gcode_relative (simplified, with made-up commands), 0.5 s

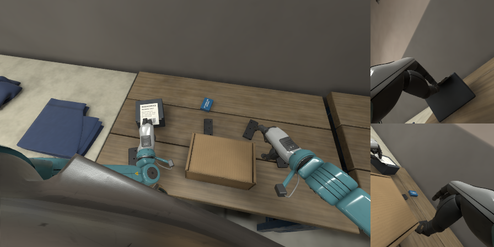R 429 -92 181, 33 27 -91, 69 58 42, 50, tips 15 2 124, 15 91 125, 6 44 74. L 404 319 79, 72 44 -54, -46 -28 -84, 0, tips 16 -41 123, 16 -55 126, 6 -44 69. Base. Head 23 57. Camera 87 27 711, 50 21 -84, 39 -92 0

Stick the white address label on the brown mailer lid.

T1 G91 G1 X0.0 Y0.0 Z0.0 A0.0 B0.0 C0.0 S50.4
T2 G91 G1 X-4.9 Y-3.5 Z16.2 A0.0 B0.0 C0.0 S0.1
T2 M100 (middle) 0.0 -0.1 -4.5
